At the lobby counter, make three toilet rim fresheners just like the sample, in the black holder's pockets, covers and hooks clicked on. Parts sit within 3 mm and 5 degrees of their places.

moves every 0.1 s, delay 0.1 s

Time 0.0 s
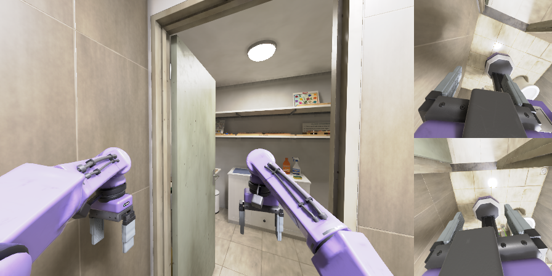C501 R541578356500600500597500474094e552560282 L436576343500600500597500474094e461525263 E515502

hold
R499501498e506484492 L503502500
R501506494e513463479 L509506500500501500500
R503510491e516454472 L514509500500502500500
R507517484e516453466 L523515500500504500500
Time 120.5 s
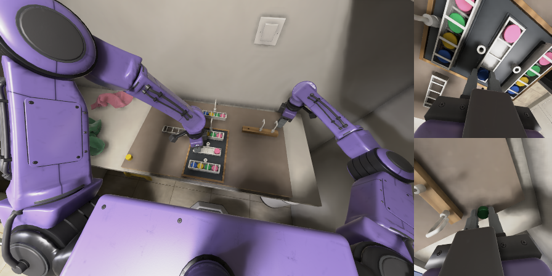C558 R598651362500600500550500587026e612589280 L488649325500600500518500402032e445526303 E509559

hold
R500500500 L500499500
R500492500 L500490500
R500481500e502495500 L498481500500499500500
R500467500e503490501 L487476498500495500500
R500457499e504486500 L472479496500490500508
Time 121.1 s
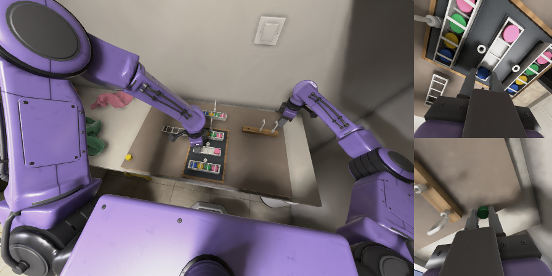C559 R598649362500600500550500587026e612588279 L488646325500600500518500402034e444524301 E509559

R498447499e504480501 L453487493500483500500
R493443497e504477501 L440494492500478500500
R474457490e504482500 L432499490500474500500
R453477480e504491498 L430500490500473500500
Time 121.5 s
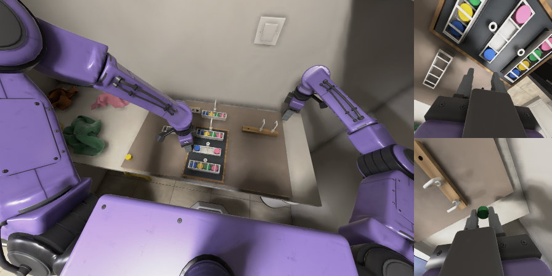C558 R597635362500600500550500587026e614582279 L478641324500600500531500405042e434518295 E509559

R437494473e502497499 L429500490500473500500
R432499471e500498500 L428500490500473500500
R431501471e496498504 L428500490500473501500e465494474
R430501470e492498508 L427500490500473501500e467496473
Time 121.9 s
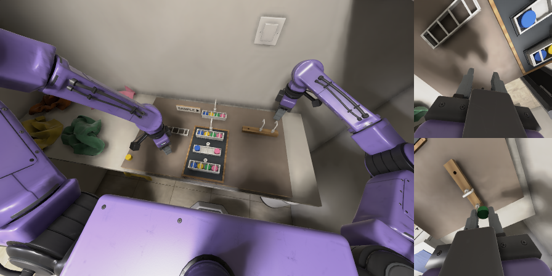C559 R579627354501600501550499587026e615580279 L451641320501600500562499421042e422514287 E509559

R430501470e488498512 L428500490500473501500e469498472
R430500470e484497515 L429501490500473501500e472500473
R431500471e481496518 L436503491499476501500e477502479
R431500471e477496520 L445505493499480501500e482503486
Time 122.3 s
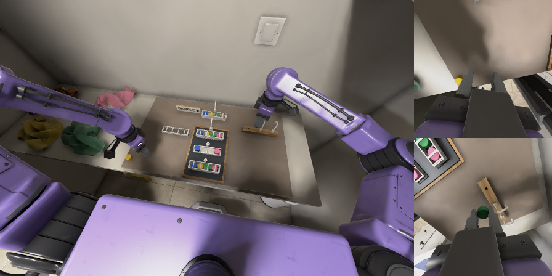C559 R556627344501600501550499587026e612579282 L427641316501600500583499445042e410513277 E509559

R432501471e472496522 L458507495500485501500e489504495
R432500471e468495523 L470509497500489502500e493504501
R432500471e464495524 L482508498e497504504
R432500471e460495523 L490506499500496501500e498503504
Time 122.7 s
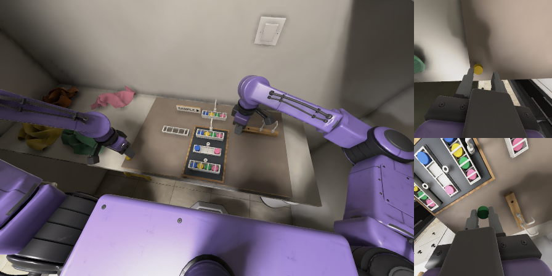C559 R533627334501600500550499587026e603577289 L411643314501600500593499463042e404515273 E509559

R434502472e456497522
R440507474e459500518 L498501500
R458521482e471509511
R479534490e484520504
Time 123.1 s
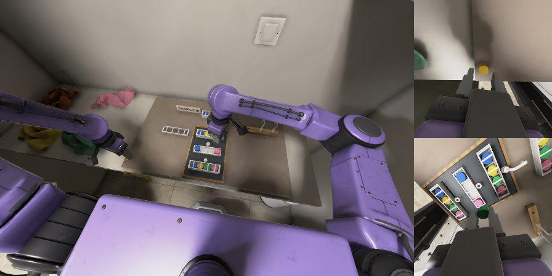C559 R510628325501600500550500587026e589576297 L409645314500600500594500466042e404516274 E509559

R495537497e496524499
R501531500e501522497
R502520501
R501511500
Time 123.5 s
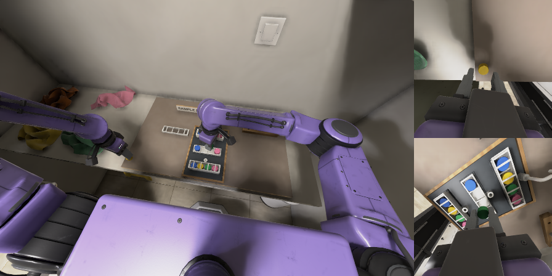C559 R504638322500600500550500587026e584582298 L409645314500600500594500466042e404516274 E509559

R500505500
hold
hold
hold
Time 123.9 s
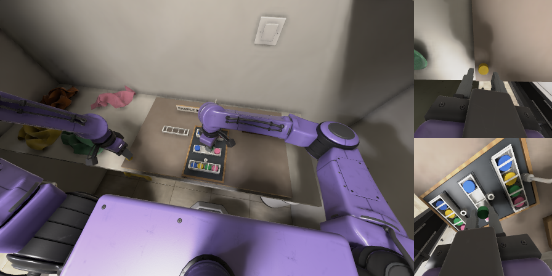C559 R504641322500600500550500587026e585584297 L409645314500600500594500466042e404516274 E509559

hold
R500508500 L500506500
R500515500 L501512500
R500519500 L501517500
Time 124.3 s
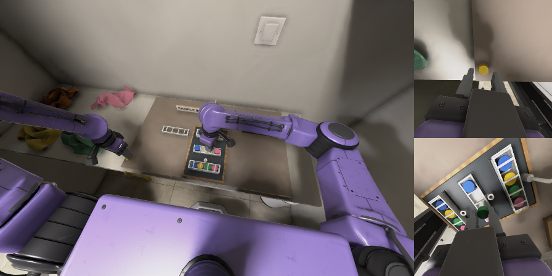C558 R504642322500600500550500587026e585584297 L409645314500600500594500466042e404516275 E509559

R500517501 L501516501
R500512500 L500512500
R500508500500500500508 L500507500500500500481
hold
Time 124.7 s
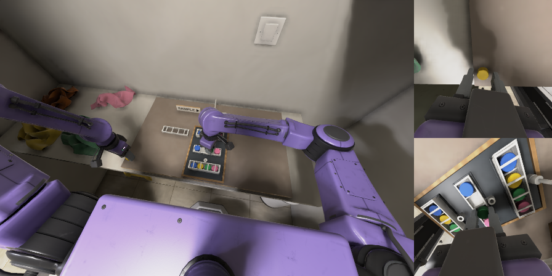C559 R504648322500600500550500587026e584587297 L409650314500600500594500466042e404518280 E509559

hold
hold
R500498500e500504499 L500499500
R500490500 L500491500
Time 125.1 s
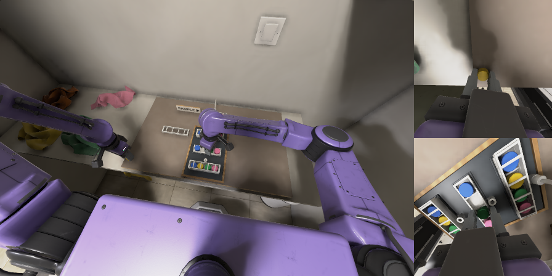C559 R504649322500600500550500587034e584588297 L409651314500600500594500466026e404519281 E509559

R502481501 L502481500500501500500
R511474506 L514474501500505500500
R524471511500500500517 L529473502500510500500
R539467518e527484492 L549476505500516500500
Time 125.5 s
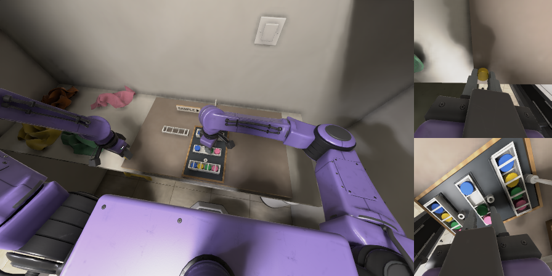C559 R505644323500600500550500587034e585586297 L410646314500600500594500465026e405516276 E509559

R549463524 L563480508500521500500
R555460527 L573487509500525500500
R557460528e532479484 L577494508500527500500e528499522
R559469529e530487483 L579498508500527499500
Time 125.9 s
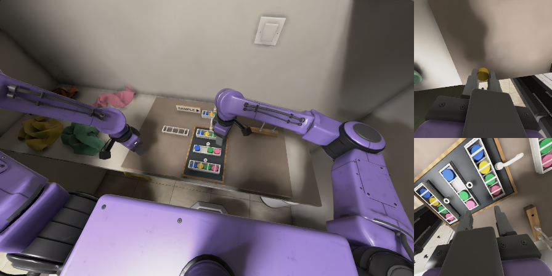C559 R520632330500600500550500587051e595579294 L429639316499600500584501445026e413512277 E509559

R562480530e528494482 L579500508500527499500
R565492532e524501483 L580500509500527499500
R566497532e522503483 L581501508500528499500
R561501530e516504487 L582500508500527499500
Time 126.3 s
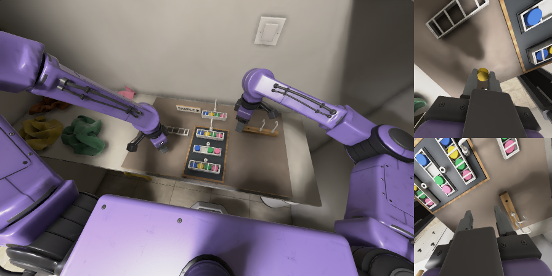C559 R541623340500600500550500587051e606576288 L455638319499600500562501421026e425513286 E509559

R552502525e511504491 L580500508500527498500
R538505519e508506492 L572500508500524498500
R526508513 L561501507499521498500
R515508508 L545505505500516499500
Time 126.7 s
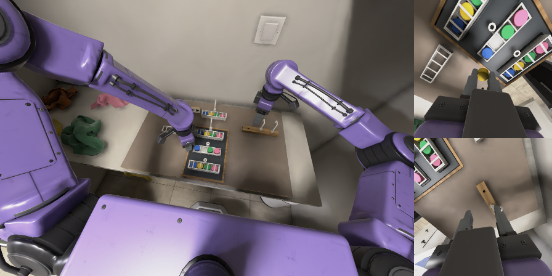C559 R559623350500600500550501587051e610577284 L482638322499600500534501406026e437517295 E509559

R509507504 L532509504500511499500
L520509503500507499500
L511506502
L505503500
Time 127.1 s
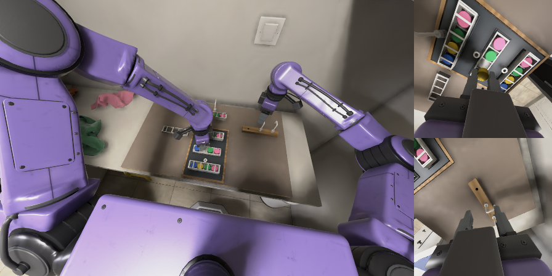C559 R564626352500600500550500587051e611579283 L495641323500600500519500402026e445522300 E509559

hold
hold
hold
hold
L500508500
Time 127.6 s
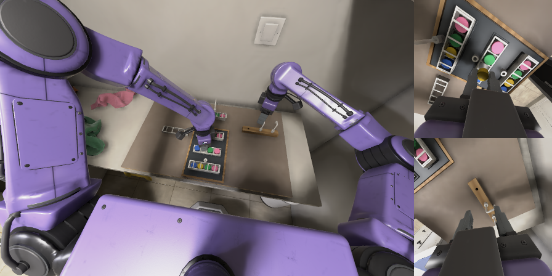C559 R564626352500600500550500587051e611579283 L496642323500600500518500402026e446523301 E509559

L500515499
L501519499
L501516500
L501512500
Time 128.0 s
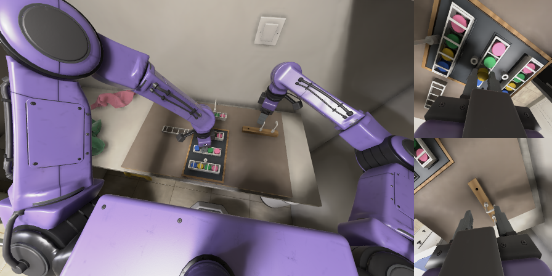C559 R564626352500600500550500587051e611579283 L497646323500600499518499402026e448525302 E509559

L500508500501500500510
L499504500501500500508
hold
hold
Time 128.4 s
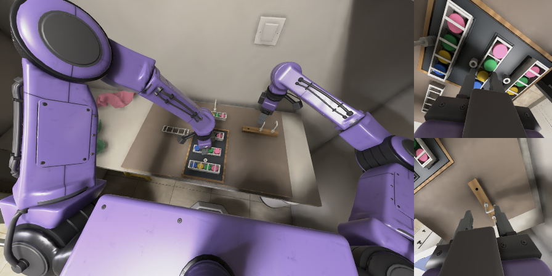C559 R564626352500600500550500587051e611579283 L497649323500600500518500402034e451527303 E509559

L500498500
L500490500
L498481501500501500500
L489477508500504500500
R500499500 L476480517500507500517
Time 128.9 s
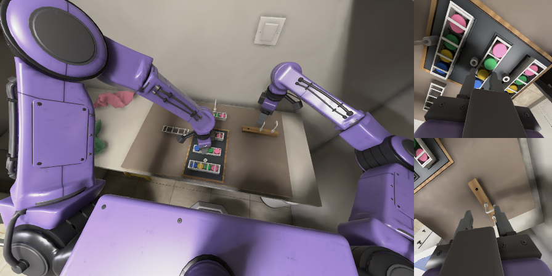C559 R564626352500600500550500587051e611579283 L496646323500600500518500402034e449525302 E509559

L460488530500511500500
L448495539500514500500
L442499544499516500500e443518508
L440501545500516501500e445521506
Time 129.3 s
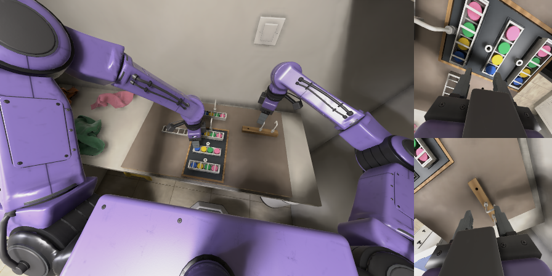C558 R564626352500600500550500587051e611579283 L485641332500600500507500400051e436525302 E509559

L445501541500515501500
L453503534500513501500
L465506526500510500500
L476509518501506500500
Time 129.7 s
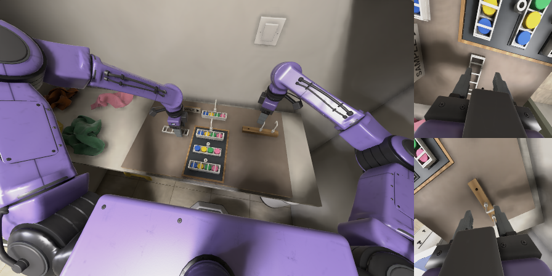C559 R564626352500600500550500587051e611579283 L467641346500600500488500401051e419532304 E509559

L486508511501504500500
L493506506
L497503503
hold
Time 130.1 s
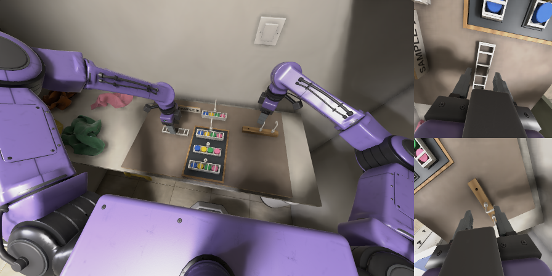C559 R564626352500600500550500587051e611579283 L460644351501600500482500402051e414536304 E509559

hold
hold
L500499500
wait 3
R504498499500507500479 L500507500
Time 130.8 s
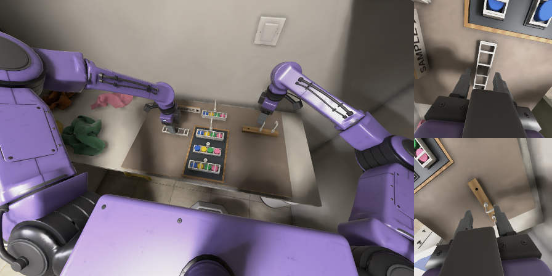C559 R564626352500600500550500587051e611579283 L459644351500600500482500402051e414536305 E509559

R509496499500516500500 L499514500
R515496498500526500500e508494493 L499518500
R519497497500534500500e510493491 L500516500
R523499497500540500500e512494488 L500511500
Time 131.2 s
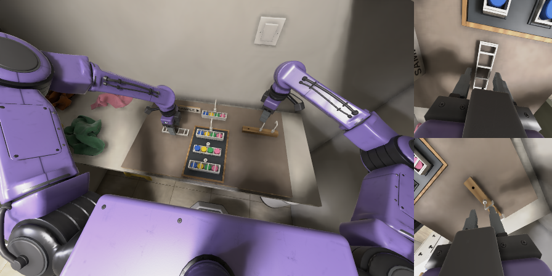C559 R567625351500600500566500575030e612577282 L459649351500600500482500402051e415537306 E509559

R525500496500544500500e512493488 L500507499500500500479
R527503496500546500500e513494486
R526505496500546500500e511494488 L500501500
R524508497500542500500e509497490
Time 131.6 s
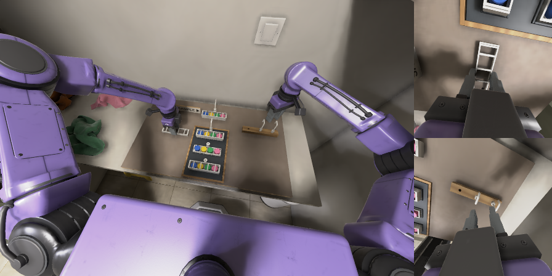C558 R575625350500600500595500533030e616575278 L459651351500600500482500402035e416539307 E509559

R520509498500536500500 L500501500500500500494
R516509498500527500500
R511507499500520500500 L500500500
R507504499500512500500 L500492500
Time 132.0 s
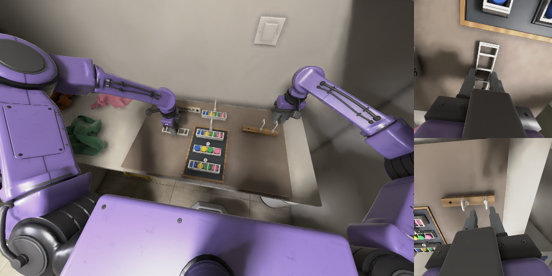C558 R582629349500600500600500492030e619574274 L459651351500600500482500402035e416539307 E509559

R504502499500507500500 L502482499
R502501499500503500500 L510476495
L520476488
L533477481
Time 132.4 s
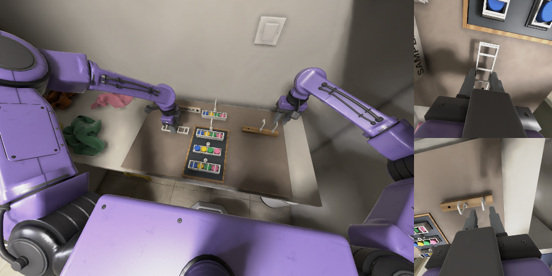C559 R584629349500600500599500483030e620574273 L461645351500600500482500402035e415536305 E509559

L543478477e522482496
L550485473e529485499
L554492470500499500500e535489502
L555498469
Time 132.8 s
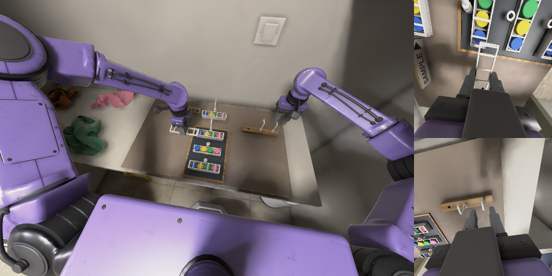C559 R584629349500600500599500483030e620574273 L475639343500600500482500402035e422530304 E509559

L555500469
L550501473
L542503477
L531506483
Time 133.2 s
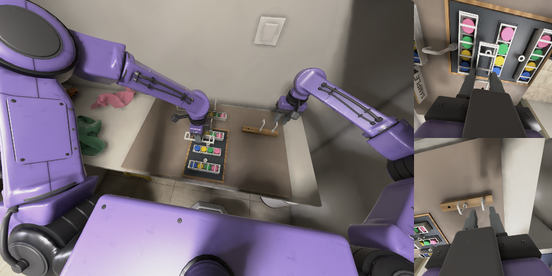C559 R584630349500600500599500483030e620574273 L492639334500600501483501402035e437527304 E509559

L521508488
L513507493
L507505496
L503502498
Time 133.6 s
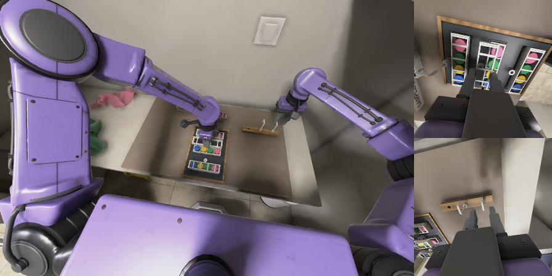C559 R584630349500600500599500483030e620574273 L501641329500600500483500401035e445528305 E509559

hold
hold
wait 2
R501514500 L499502491500500501500
R501528500e500513499 L499504483500499502500
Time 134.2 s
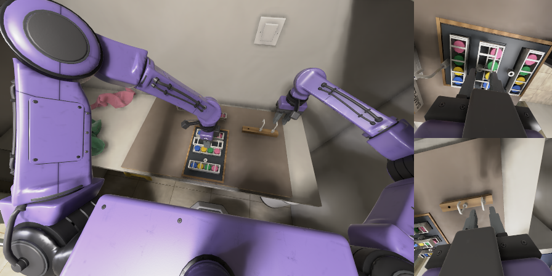C559 R584630349500600500599500483030e620574273 L501642328500600500483500401035e446528305 E509559

R501539499e499518500 L500507481500500504500
R500539499e498518501 L501509487500500504500
R500533500e498516500 L501511493500500504500
R500527500e498511501 L500511497
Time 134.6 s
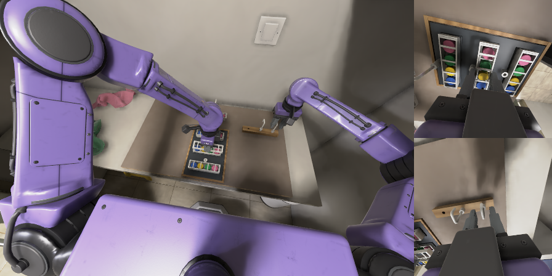C558 R584640349500600500599500483030e619578274 L501643323497600501483500401035e449527303 E509559

R500517500e499507500 L497508500
R500511500500500500470 L494504501
L495502501500500497500
L497504500500500496500
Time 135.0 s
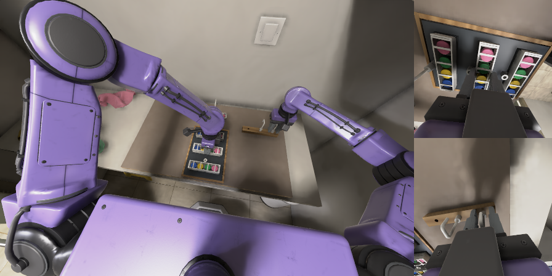C559 R584648349500600500599500483013e619582274 L501646323495600501483500401035e452528304 E509559

L500505500499500496500
L501505500499500497500
L501508500
R500501500 L501511500
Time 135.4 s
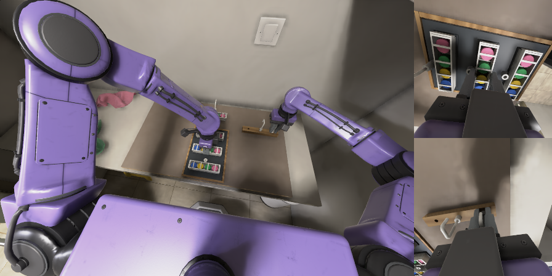C558 R584648349500600500599500483012e619582274 L501647323500600500483500401035e449528305 E509559

R500497500 L500513500
R500491501 L500515500
R500483501
R500479501
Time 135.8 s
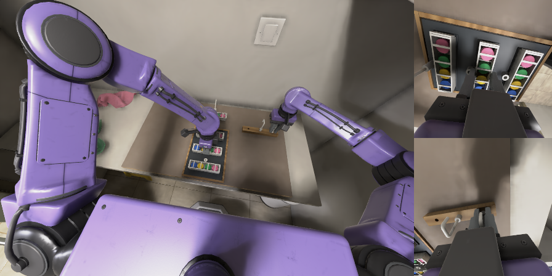C558 R584647350500600500599500483012e619581274 L501648323500600500483500401035e450529306 E509559

R500484501 L500507500e500506504
L500502500
R501499502
L500501500
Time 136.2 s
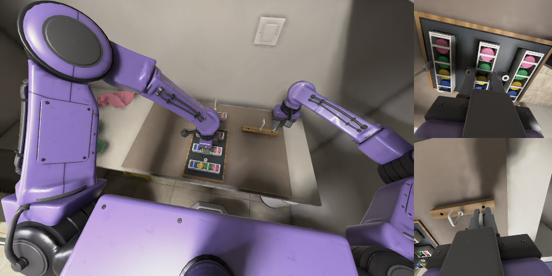C558 R584641349500600500599500483012e620579274 L501648323500600500484500401035e449529306 E509559

hold
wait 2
L500499500
L500497500
L500496500
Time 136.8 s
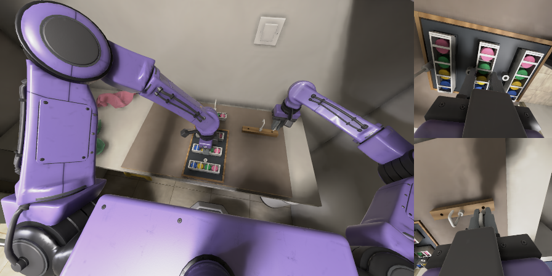C559 R584641349500600500599500483012e619579274 L500648323500600500483500401035e449529305 E509559

hold
hold
hold
hold
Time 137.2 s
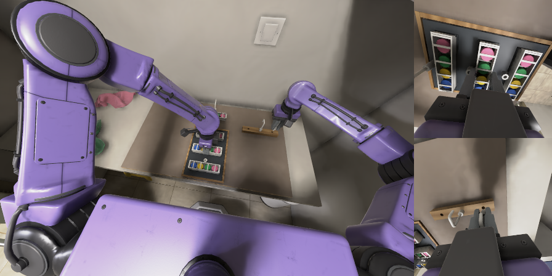C559 R584641349500600500599500483012e619579273 L500647323500600500483500401035e448529305 E509559

L500502500
L500503500
L500503500
R499498499 L500502500500500500510
R494490497 L500500500500500500509
